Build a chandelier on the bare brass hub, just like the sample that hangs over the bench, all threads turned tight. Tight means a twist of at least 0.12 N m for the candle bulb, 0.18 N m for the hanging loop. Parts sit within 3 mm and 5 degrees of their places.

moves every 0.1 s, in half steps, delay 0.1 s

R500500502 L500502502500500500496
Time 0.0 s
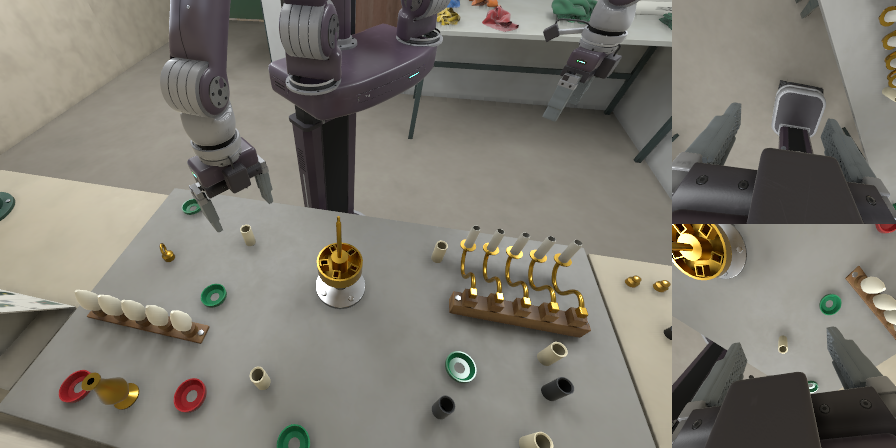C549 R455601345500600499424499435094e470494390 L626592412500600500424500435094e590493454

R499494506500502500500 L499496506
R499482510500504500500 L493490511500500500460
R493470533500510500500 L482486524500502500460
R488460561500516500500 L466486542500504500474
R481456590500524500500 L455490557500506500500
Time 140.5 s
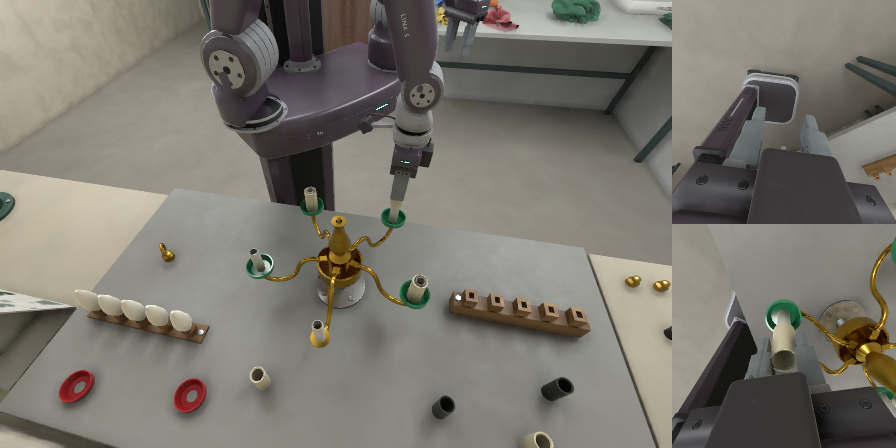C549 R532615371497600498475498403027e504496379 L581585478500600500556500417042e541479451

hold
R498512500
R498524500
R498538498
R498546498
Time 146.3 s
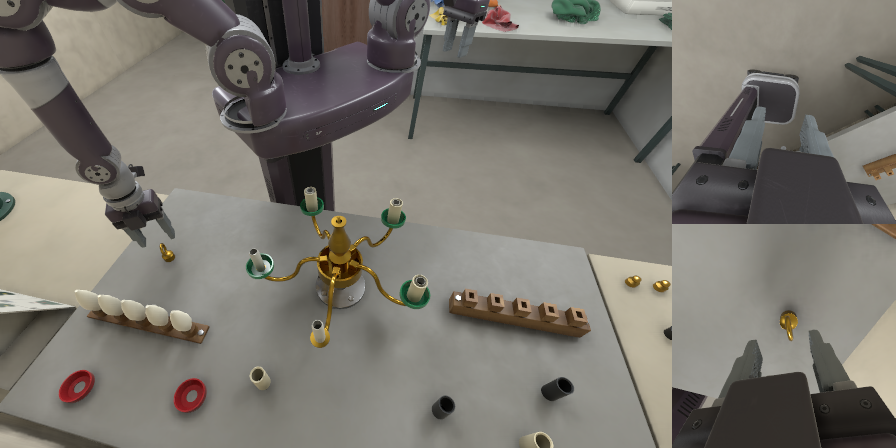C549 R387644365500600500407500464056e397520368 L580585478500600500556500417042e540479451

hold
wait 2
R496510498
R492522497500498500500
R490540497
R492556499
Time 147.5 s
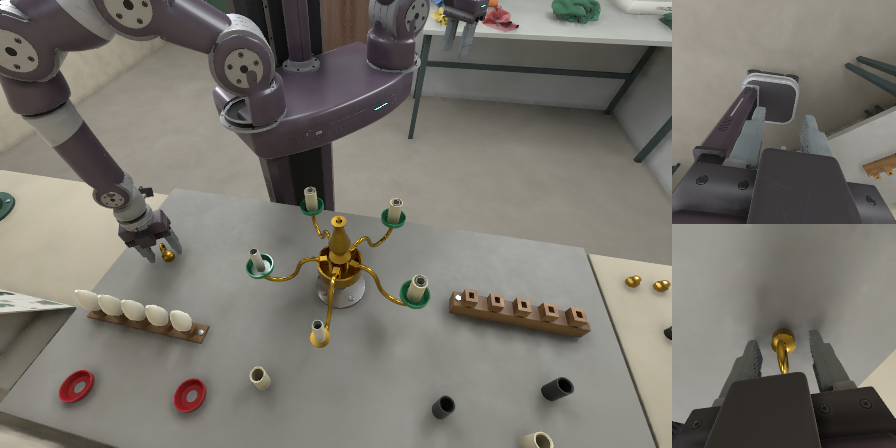C549 R385661364501600500407501464056e391535367 L580585478500600500556500417042e540479451

Re500500500
hold
hold
R502502498500500500460
R502502498500500500460
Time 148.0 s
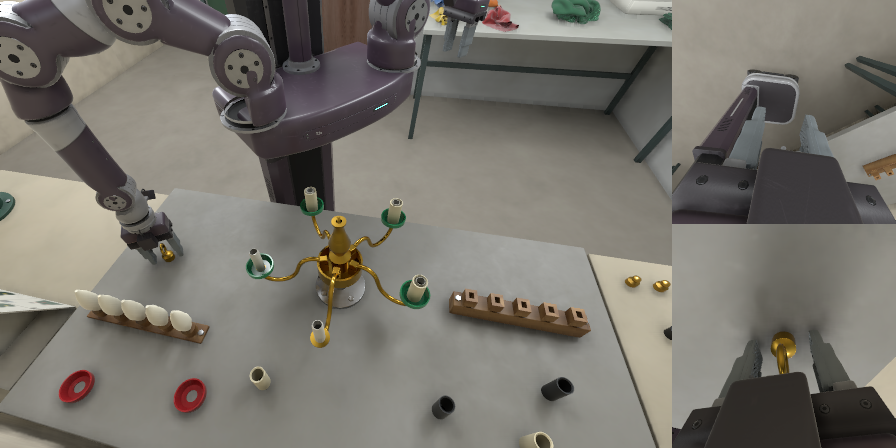C549 R385663364500600500407500463056e391537367 L580585478500600500556500417042e540479451

R502502500500500500465
hold
R502498500
R504486500
R510470497500498500500
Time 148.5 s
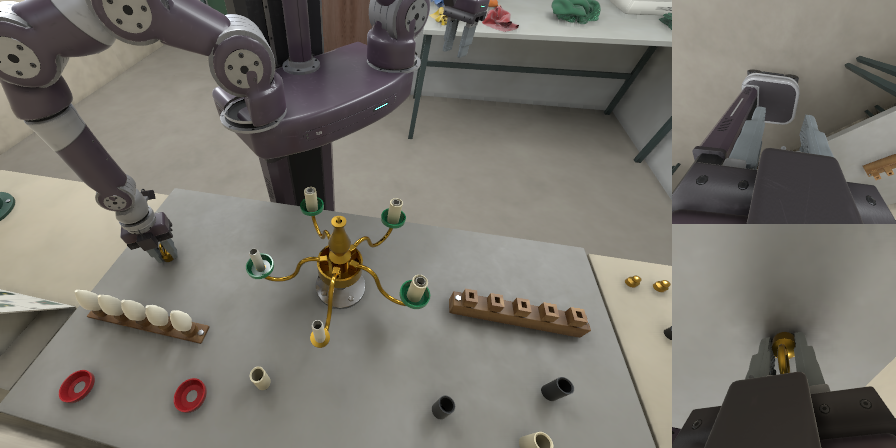C549 R385662364500600500407500464026e391537367 L580585478500600500556500417042e540479451

R534448495500494500500
R559428488500488500500
R585418484500482500500
R601418482500478500500
R611422481500476498500
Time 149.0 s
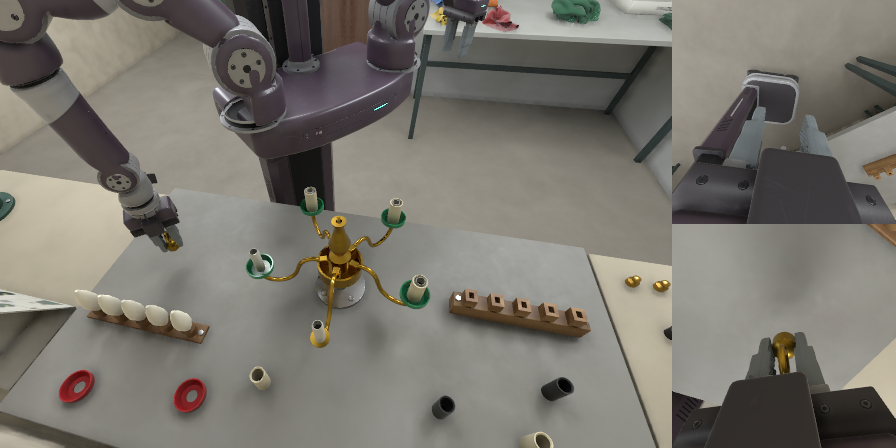C549 R398646361499600500411499455026e398522363 L580585478500600500556500417042e540479451

R613426481500476498500
R612428479500476498500
R614432479500474498500
R617434480502464496500
R619436480502454496500
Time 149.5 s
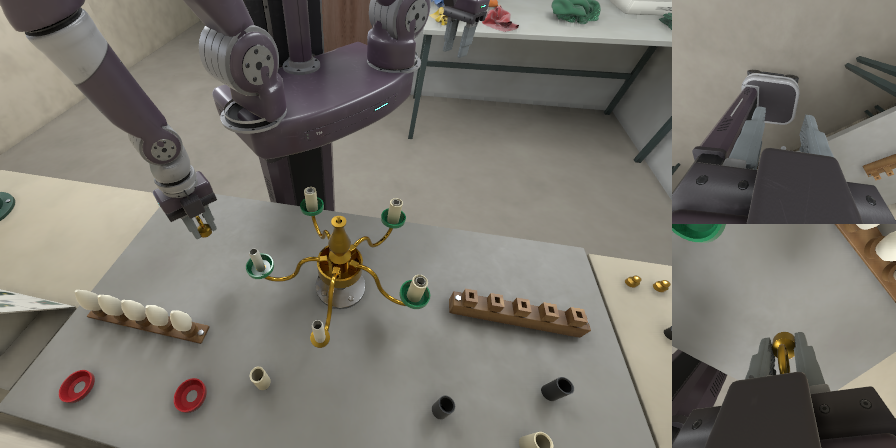C549 R427626356498600500423499436026e422502354 L580585478500600500556500417042e540479451

R617438480500438496500e635432523
R616442478500424496500e629438550
R616442478500416496500e612446575
R611446481500426500500e584452574
R613450481502436500500e562466560
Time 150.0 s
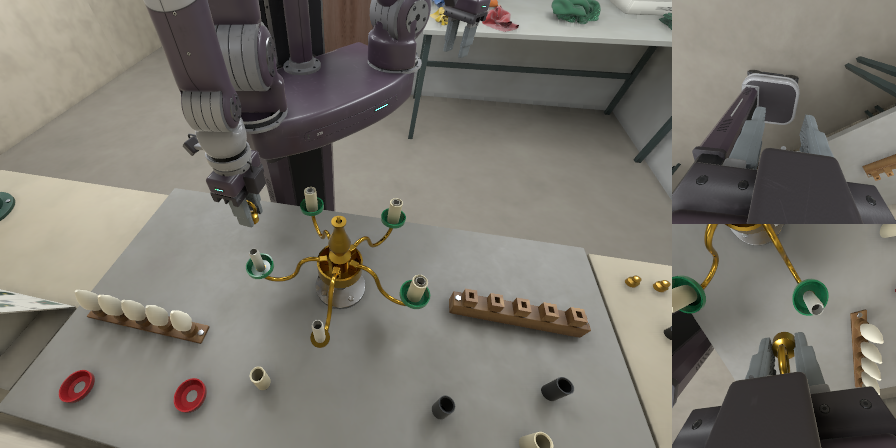C549 R458609350499600500475499403026e456486362 L581585478500600500556500417042e540479451

R624450474502458498500
R628454475502472496500
R628458473502482496500
R620466476502490496500
R608476479502492496500
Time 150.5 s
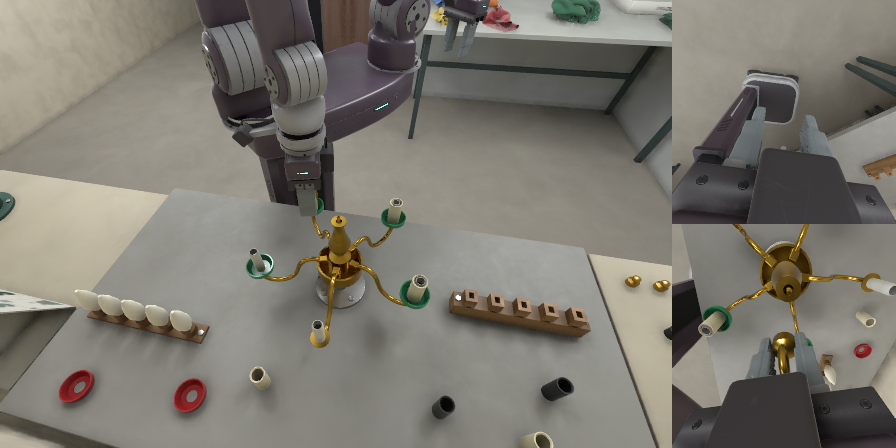C549 R489597345498600499506500400026e470480372 L581585478500600500556500417042e540479451

R579492484
R549504489
R522508496
hold
hold
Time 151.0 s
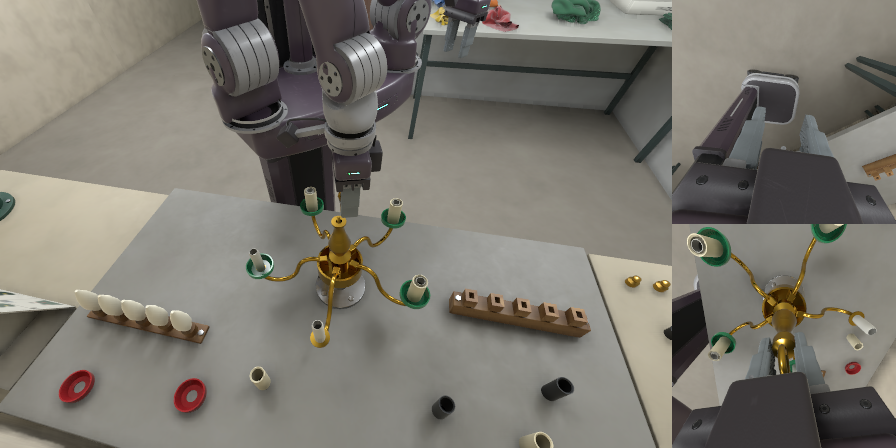C549 R504595342500600500509500400026e477481370 L581585477500600500556500417042e540479451

hold
hold
R500502498
hold
R498502498
hold
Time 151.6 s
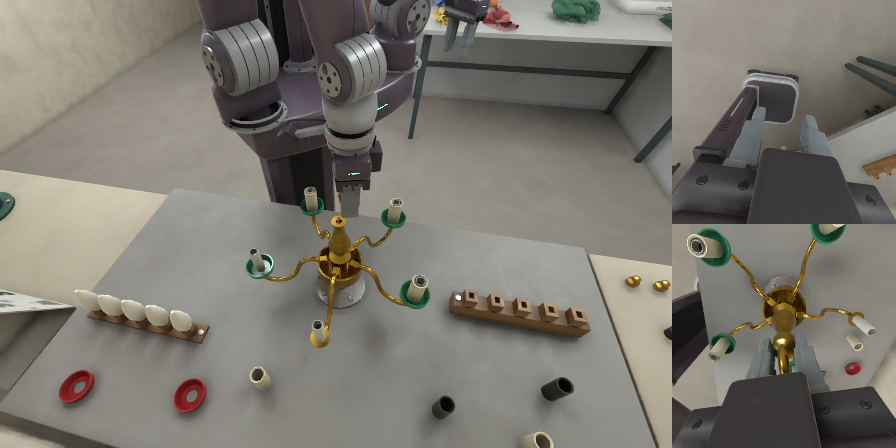C549 R504595342500600500509500400026e477481370 L581585478500600500556500417042e540479451

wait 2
R488508501500498502500
R478512502502498502500
R476518502502498502500
R482518502
R490514499
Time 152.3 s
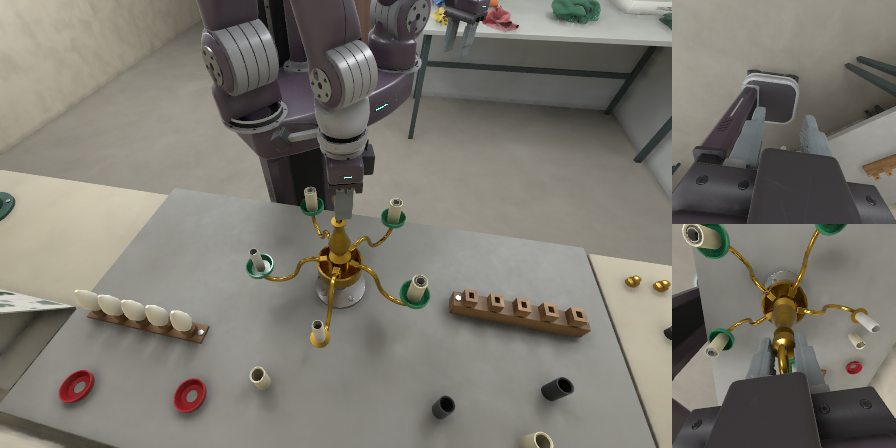C549 R501597342499600501510501401026e477482369 L581585478500600500556500417042e540479451

hold
R500502500
hold
hold
R498502500500498500500
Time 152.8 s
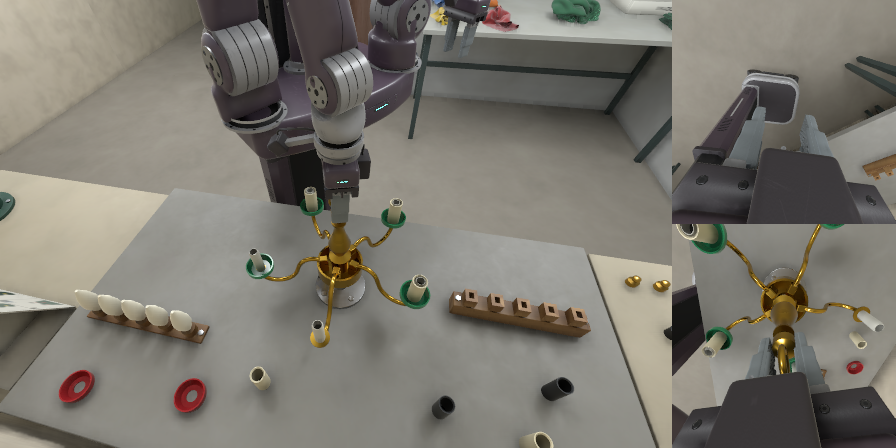C549 R500599342499600501510501401026e477483368 L581585478500600500556500417042e540479451

R498504502
hold
R500506500
R500508500
R500510500
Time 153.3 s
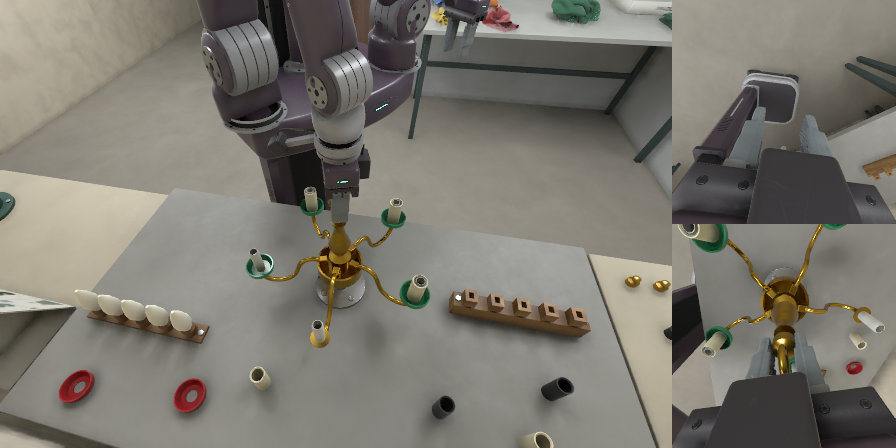C549 R500599343499600501511501401026e478483368 L581585478500600500556500417042e540479451

R500510500
R498508500
hold
hold
R500502500
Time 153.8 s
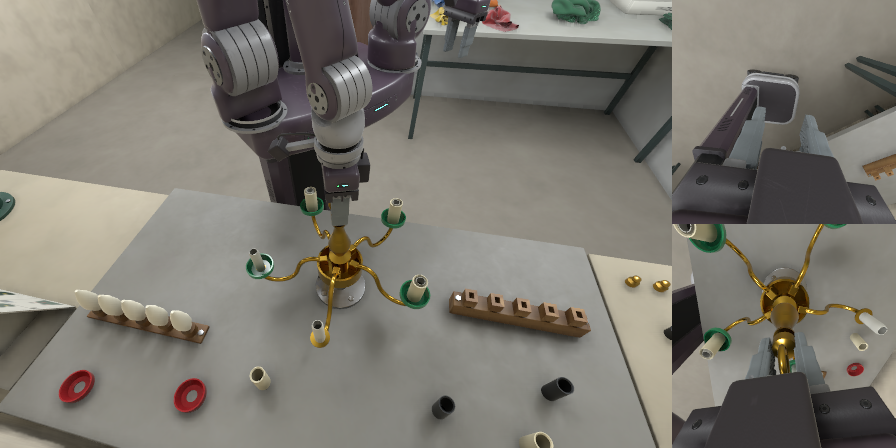C549 R500601342499600501511501401026e478484367 L581585477500600500556500417042e540479451

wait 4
R498502502
hold
hold
R498504502502500500505
R498506502
R498510502
R498510502500504500500
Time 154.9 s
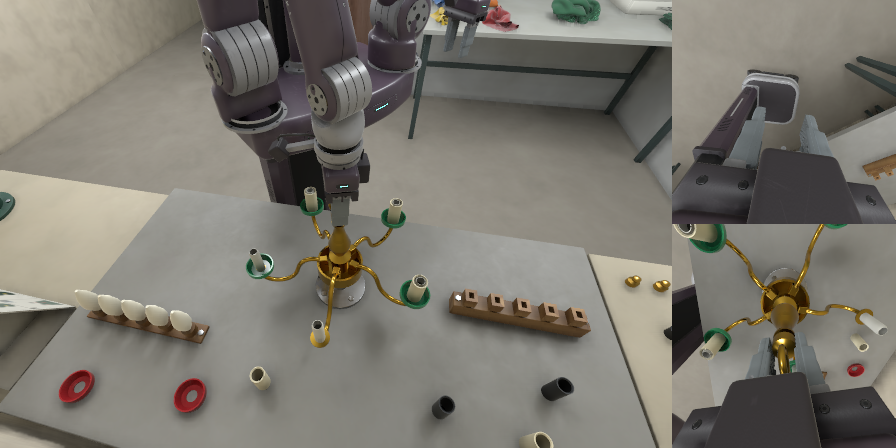C549 R500601342499600501511501401026e479484366 L581585477500600500556500417042e540479451

R498506502500526500500
R498504502500552500500
R498504502500584500500
R500504502498606500500
R500504504498616500500
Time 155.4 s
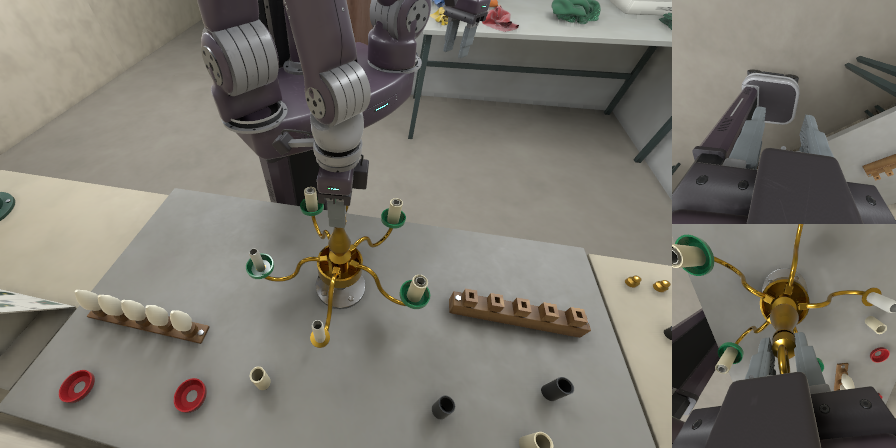C549 R500602342500600502477502403026e479484366 L581585477500600500556500417042e540479451

R500504504500618500500
R500504504500620500500
R500504504500620502500
R500504504500620502500
R500504502500618500500
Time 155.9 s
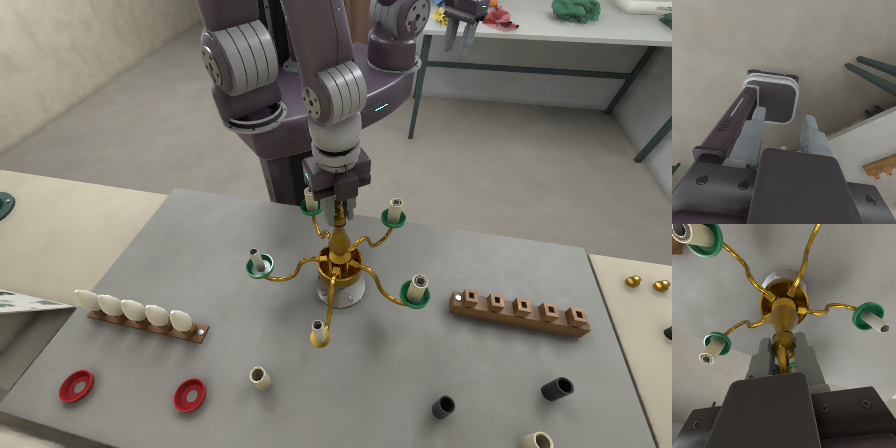C549 R500602342501600501404501472026e478484366 L580585477500600500556500417042e540479451

R500504502500618500500
R500504502500620500500
R500504502500620500500
R500504502500618500500
R500504502500618500500
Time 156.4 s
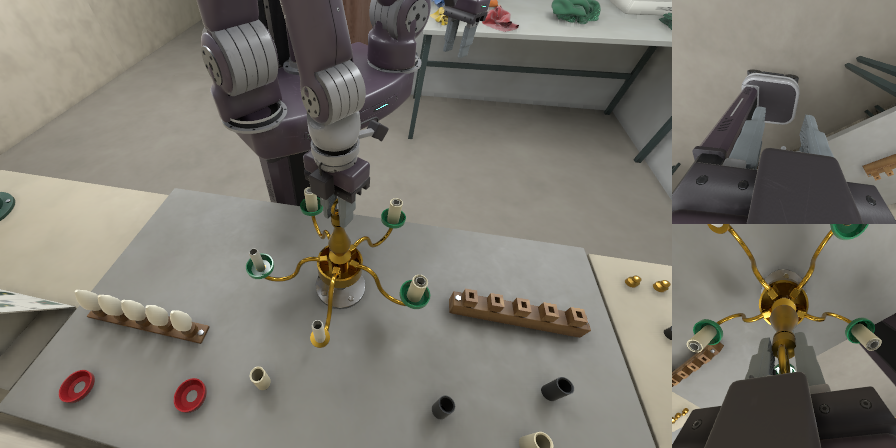C549 R500602342502600500422501563026e478484366 L581585478500600500556500417042e540479451

R500504502500620502500
R500504502500618502500
R500504502500614500500
R500504502498598500500
R500504502498574500500
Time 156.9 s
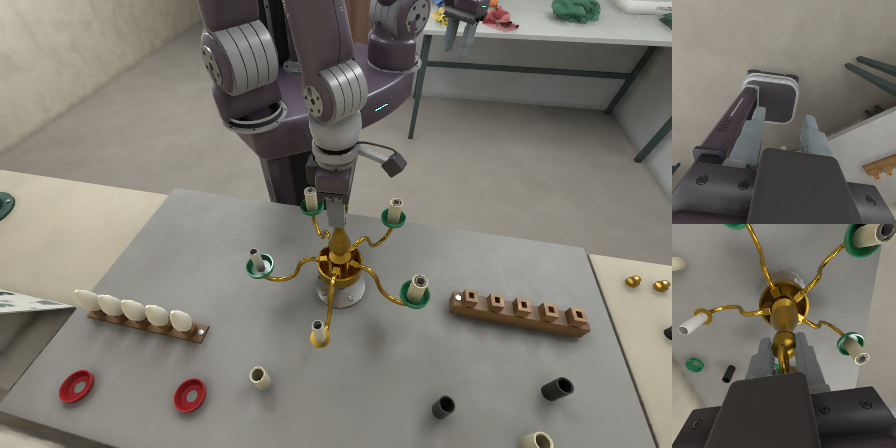C549 R500602342501600499516501599026e479484366 L581585477500600500556500417042e540479451

R500504502500542500500
hold
hold
R500502500
hold
hold
